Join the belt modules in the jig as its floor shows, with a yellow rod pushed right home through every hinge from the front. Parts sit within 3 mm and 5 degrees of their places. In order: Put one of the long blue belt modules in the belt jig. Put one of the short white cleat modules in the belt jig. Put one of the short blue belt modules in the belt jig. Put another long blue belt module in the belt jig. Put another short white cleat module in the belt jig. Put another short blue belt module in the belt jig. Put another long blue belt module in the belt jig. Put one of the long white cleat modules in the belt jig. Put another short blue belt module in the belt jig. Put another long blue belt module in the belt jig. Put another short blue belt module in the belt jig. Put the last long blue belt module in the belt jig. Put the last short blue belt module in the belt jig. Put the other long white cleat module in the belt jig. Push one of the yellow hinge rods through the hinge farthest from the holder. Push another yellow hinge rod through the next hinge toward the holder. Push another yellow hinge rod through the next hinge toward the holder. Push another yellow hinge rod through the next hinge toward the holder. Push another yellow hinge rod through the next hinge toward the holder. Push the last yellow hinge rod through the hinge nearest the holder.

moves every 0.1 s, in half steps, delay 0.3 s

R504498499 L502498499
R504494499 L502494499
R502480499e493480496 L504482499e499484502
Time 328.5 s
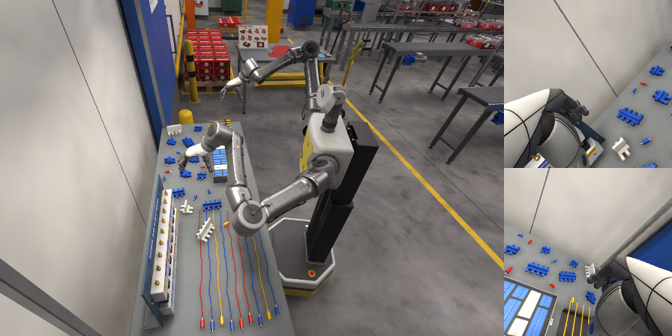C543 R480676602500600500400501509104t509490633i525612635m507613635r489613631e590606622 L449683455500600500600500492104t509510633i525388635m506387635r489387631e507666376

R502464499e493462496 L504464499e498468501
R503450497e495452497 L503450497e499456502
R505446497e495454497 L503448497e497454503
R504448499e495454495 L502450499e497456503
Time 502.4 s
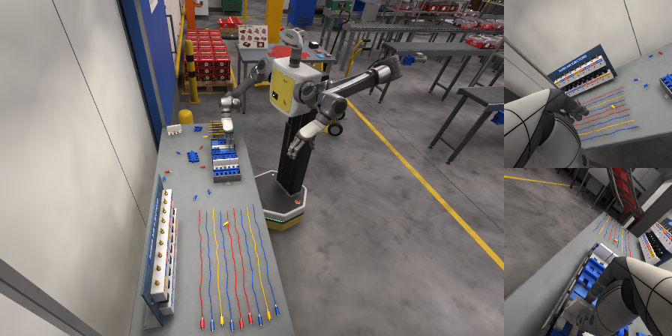C543 R477737583500600501518501402002t516537634i517563636m507547580r489544572e470719689 L563660465500600500586500551104t509510633i525388635m506387635r489387631e656591526

Rt500506498i501492497m500500499r500500499
Rt501512495i502485494m500500497r500500497
Rt502518493i504479492m500500496r500500497
R502498501t502518493r500500497
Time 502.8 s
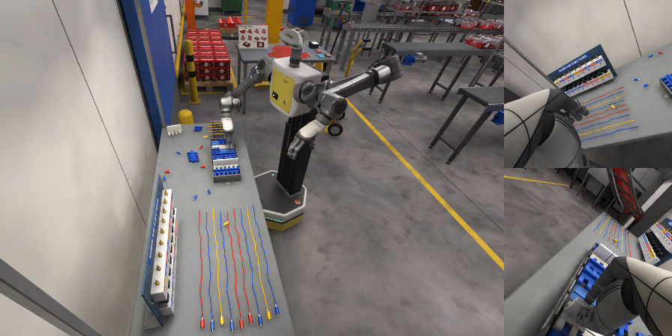C543 R477737583500600501518501402000t517540634i517561636m507547580r489544572e470719689 L563660465500600500586500551104t509510633i525388635m506387635r489387631e656591526

Rt502518493m500500497r500500497
R505500503t502518493m500500497r500500497
R505500505t503518493i493482491m500500497r500500497
Rt504519493i493481491m500500497r500501497
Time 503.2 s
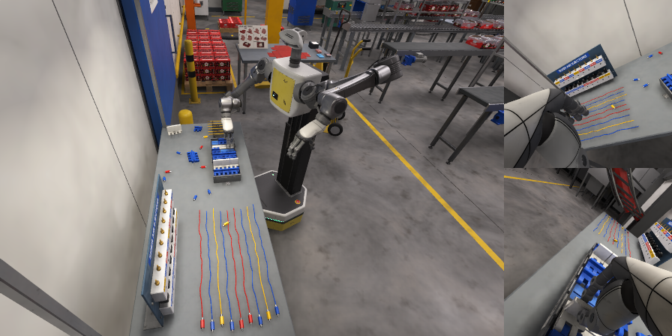C543 R477737583500600501518501402000t517540634i528558635m507547576r489544568e470719688 L563660465500600500586500551104t509510633i525388635m506387635r489387631e656591526

R503500503
Rt505519493i499482492m500500497r500501497
Rt505519493i503483493m500500497r500501497
hold
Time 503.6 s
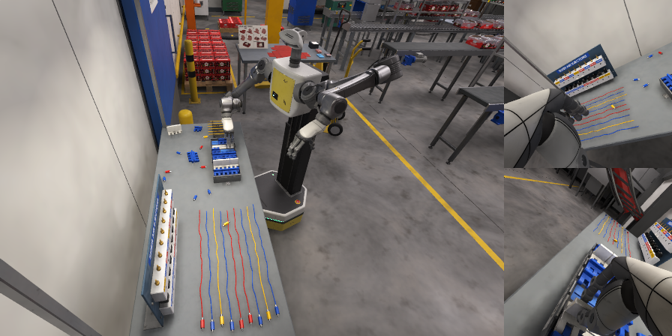C543 R478737583500600501518501402000t517540634i519558635m507547572r489544564e470719688 L563660465500600500586500551104t509510633i525388635m506387635r489387631e656591526

Rt505519493m500501498r500501499
Rt504515495i502487495
R501498504t501505499i500496499m500500501
R501496504t500499500i500501500m500499501r500499500
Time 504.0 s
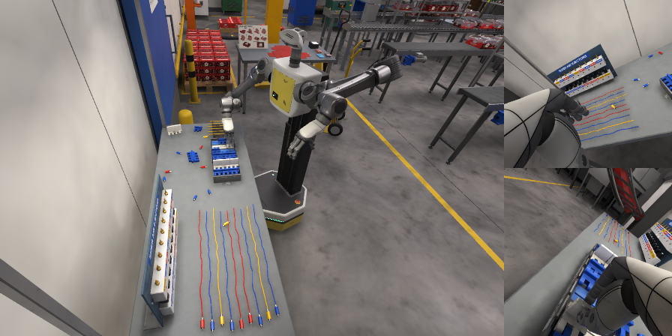C543 R478737583500600501518501402000t517540634i518558635m507548568r489546561e470719688 L563660465500600500586500551104t509510633i525388635m506387635r489387631e656591526

hold
R501498502t500499500
Ri500501500
R501494502t500498500i500503500
R501470502t499493499i499509499m500500502r500499503
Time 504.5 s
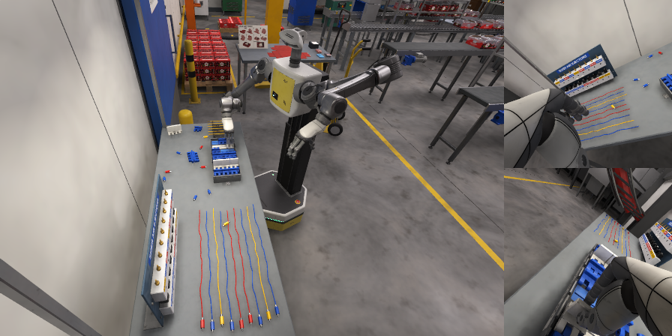C543 R478737583500600501518501402000t516538634i517560636m507547569r489545561e470719688 L563660465500600500586500551104t509510633i525388635m506387635r489387631e656591526

R501448502t499490500i499511500m500499505r500499506
R494452500i499510500r500498507
R484468494m500498505r500499506
R460482482t500499500m500499504r500500504
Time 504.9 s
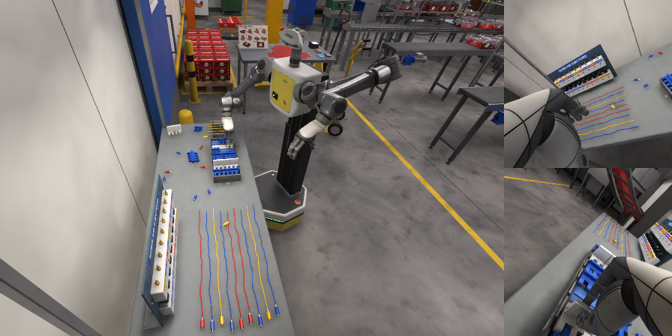C543 R478733583500600501518501402007t516533634i517566635m507547571r489544562e468717687 L563660465500600500586500551104t509510633i525388635m506387635r489387631e656591526

R434488470r500500503
R418492464498500501500m500500502r500500502
R416496466m499501502
R433498483
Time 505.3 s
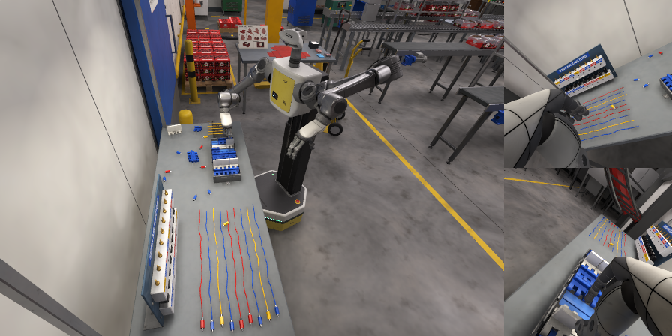C543 R472727580500600501518501402016t515528634i516574635m507545577r489543570e462712683 L563660465500600500586500551104t509510633i525388635m506387635r489387631e656591526

R456498499
R487498522m500501501
R511498543
R537500562m500501501e521518554
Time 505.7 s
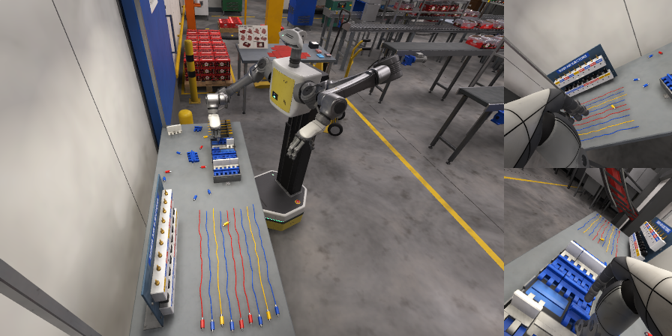C543 R456727574500600500518500402016t515528634i517574635m506546579r489543571e458707680 L563661465500600500586500551104t509510633i525388635m506387635r489387631e656591526

R553504573500502500500
R557514572
R549522559
R534530541
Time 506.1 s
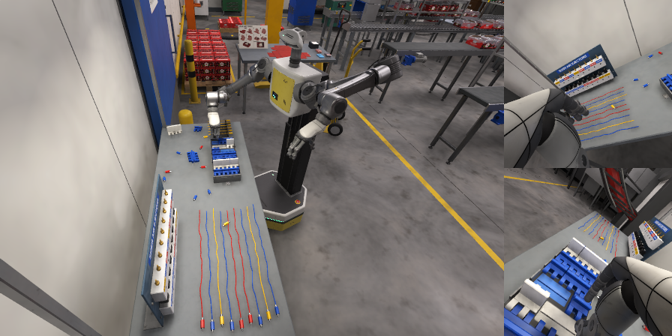C543 R460727584500600500518500402017t515528634i517574635m507547580r489543571e462710691 L563660465500600500586500551104t509510633i525388635m506387635r489387631e656591526

R518532522
R507522511
R503508503
hold
